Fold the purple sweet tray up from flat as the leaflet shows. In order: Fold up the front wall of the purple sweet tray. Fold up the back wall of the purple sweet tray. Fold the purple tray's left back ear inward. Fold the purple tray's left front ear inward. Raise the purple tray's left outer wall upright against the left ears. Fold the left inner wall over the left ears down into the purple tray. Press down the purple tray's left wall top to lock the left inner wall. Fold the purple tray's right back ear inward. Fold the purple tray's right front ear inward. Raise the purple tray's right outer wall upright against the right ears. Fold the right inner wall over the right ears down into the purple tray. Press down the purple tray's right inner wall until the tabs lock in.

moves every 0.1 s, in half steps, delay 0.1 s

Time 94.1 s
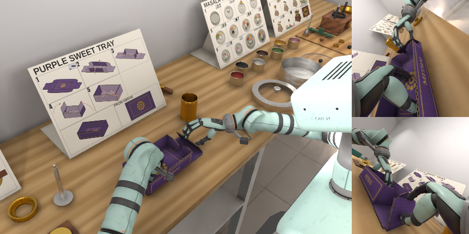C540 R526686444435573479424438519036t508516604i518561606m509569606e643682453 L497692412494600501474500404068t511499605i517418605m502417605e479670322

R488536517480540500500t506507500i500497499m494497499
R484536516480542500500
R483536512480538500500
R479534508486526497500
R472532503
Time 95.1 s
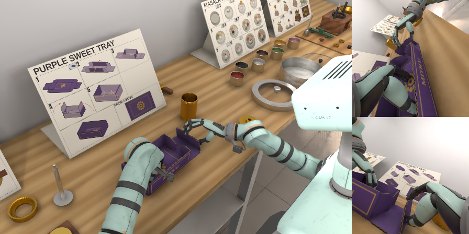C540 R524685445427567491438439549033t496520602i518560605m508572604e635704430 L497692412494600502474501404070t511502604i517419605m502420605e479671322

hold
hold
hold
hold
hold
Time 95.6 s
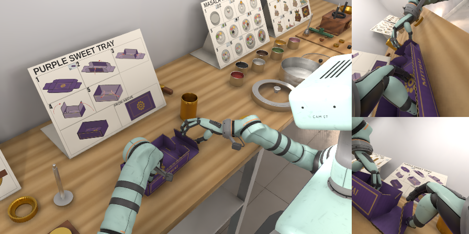C540 R523684444429570488433439543034t495518602i518558605m506570605e635701435 L497693413494600502474501404070t511503604i517420605m502421605e479671321

hold
R492498497
R491488495
R493480493
R497474494t507505500i500497500m499496500
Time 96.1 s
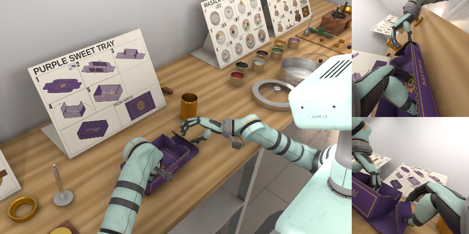C540 R522683444429570488433440543029t506521603i518558605m504568605e634700436 L497693413494600502473501404070t511503604i517420605m503421605e479670321

R500472496t503494501i500503501m500494500
R500476498t502492501
Rt501494501
Rt500498500i500501500
R500498500 L500498500500500500500
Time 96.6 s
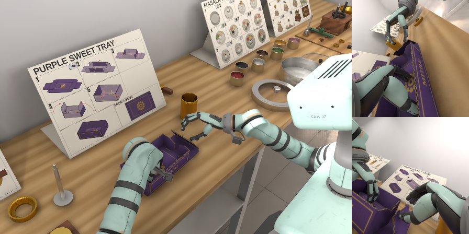C540 R522677443429569487433440544030t513518604i518561605m503561605e632700437 L496693413494600502473501404070t512503604i517419605m503421605e479670322

hold
L500500500
Lm500499500
hold
hold
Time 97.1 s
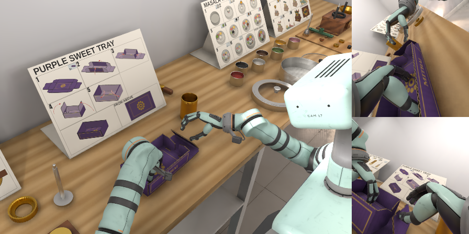C540 R522677443429569487433440544030t513518604i518561605m503561605e632700437 L496692413494600502473501404070t513502604i518420605m503420605e478670321

R500490496 L502508498
R497478492 L502518500498500498500
R495474488 L502522500
R493476489 L500522498
R489482489 L500522498498502500500
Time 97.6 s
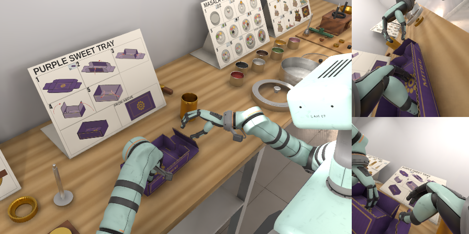C540 R522673441429569488433440544031t513518604i518561605m503561605e629699438 L497692413495600502474501404070t511503604i517420605m502420605e479670322

R485484488
R484488486
R486492485
R489494487
R491496491
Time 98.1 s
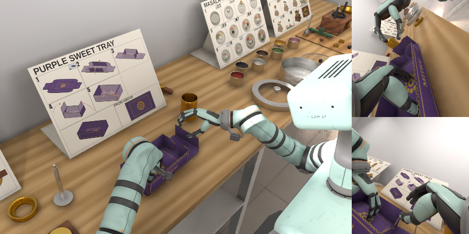C540 R518670438429569487433440544031t513518604i518561605m503561605e623699438 L497692413495600502473501404070t512503604i517420605m502420605e479670322

R493498495
hold
hold
R500500504506490495500
R501502510511480491500
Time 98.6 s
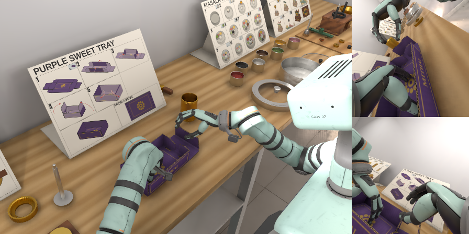C540 R517669436429569487433440544031t513518604i518561605m503561605e621699437 L497692413495600502473501404070t512503604i517420605m502420605e478670322

R501502514513474489500
R501502514513472487500
R501500512515470486500
R501500512515470486500
R501502514515470486500
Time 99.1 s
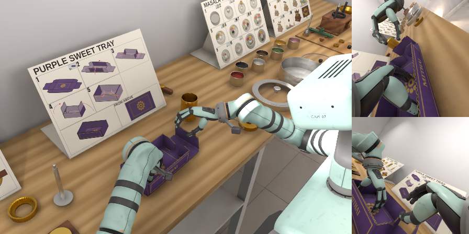C540 R518671439441579481419444519031t513518604i518561605m503561605e626686452 L497692413495600502473501404070t512503604i517420605m502420605e478670322

R501502512515470486500
R501500512513472487500
R499500512513472487500
R499502510515470486500
R499502508515470486500
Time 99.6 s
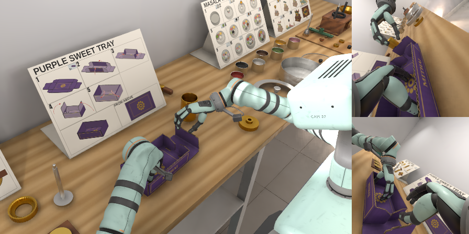C540 R519672442457588479412454488031t513518604i518561605m503561605e625671461 L497692413495600502473501404070t512503604i517420605m502420605e478670322

R501504510515470486500
R501504510515470486500
R499504508515472486500
R499506508515472486500
R501508508515470486500
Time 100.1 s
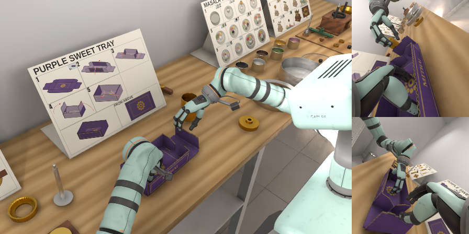C540 R520673445474595482415469458031t513518604i518561605m503561605e618663464 L497692413495600502473501404070t512503604i517420605m502420605e478670322

R501508506515470486500
R501508506515472486500
R501508506515472486500
R499508506515474486500
R498506504513478489500
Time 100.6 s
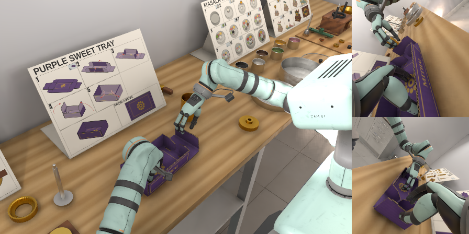C540 R521676447491599491428487432031t513518604i518561605m503561605e609657465 L497692413495600502473501404070t512503604i517420605m502420605e478670322

R500502502507486493500
hold
hold
hold
R498516500502502500500t500505500i500495500m500496500
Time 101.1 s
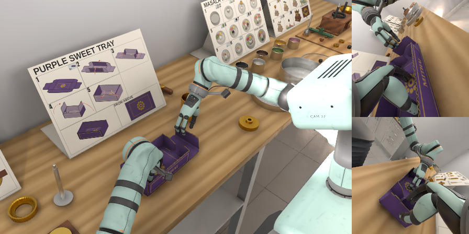C540 R521677448497600496435495424031t513518604i518561605m503561605e605654465 L497692413495600502473501404070t512503604i517420605m502420605e478670322

R498532498504502498500
R498534498i500495500m500496500
R498528498504500498500t500504500i500495500m500496500
R500520500504500496500t500504500i500495500m500496500
R500512500504500496500i500494500m500496500
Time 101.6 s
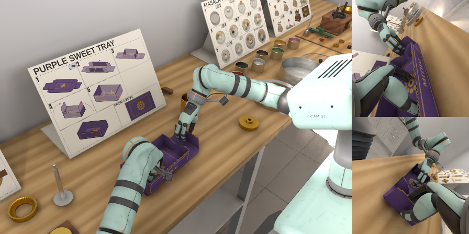C540 R521685447499600499435498424019t513523604i518554605m503555605e605658464 L497692413495600502473501404070t512503604i517420605m502420605e478670322

Rt500504500i500494500m500496500
Rt500504500i500494500m500496500
Rt500504500i500494500m500496500
Rt500504500i500494499m500495500
Rt500504500m500495500
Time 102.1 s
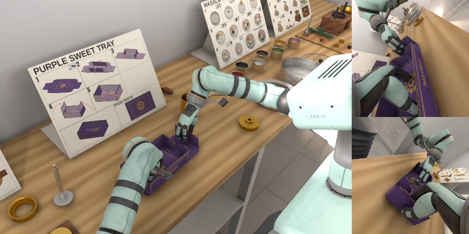C540 R521686448500600500435500424006t513529604i518545606m504549605e604658464 L497692413495600502473501404070t512503604i517420605m502420605e478670322

Rt500499500i500497500m500495500
Ri500500501m500495500
Rt500506498i499497498m500500499
Rt501517495i499490496m500497498
Rt502525490i498486493m500495496
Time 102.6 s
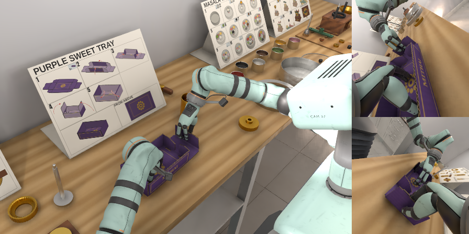C540 R521686448500600500435500424000t513530604i517542605m504544605e604658464 L497692413495600502473501404070t512503604i517420605m502420605e478670322

Rt503526489i499486493m500494497
R498500500t503526489i497485493
Ri497484492m501494498
Rt502524489m501494497
Rm501493497
